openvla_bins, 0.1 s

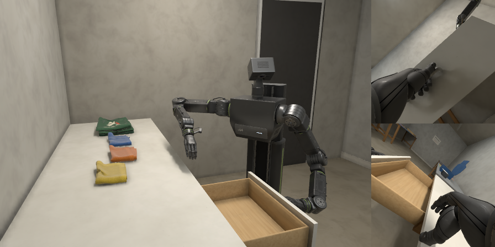R 41 177 1383, 5 100 4, 15 3 -99, 53, tips 13 7 105, 18 72 105, 3 73 105, -10 73 102, -24 75 92. L 437 411 1218, -84 54 -7, 50 81 32, 0, tips 53 -81 66, 19 -58 82, 4 -59 87, -10 -57 83, -27 -56 74. Base. Camera 1372, -2 -97 -24

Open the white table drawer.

128 128 128 128 128 128 169 128 128 128 128 128 128 128 128 128 128 128 128 128 128 128 130 128 129 128 128 128 0 128 128 128 128 128 128 128 128 128 128 128 128 128 128 128 128 128 128
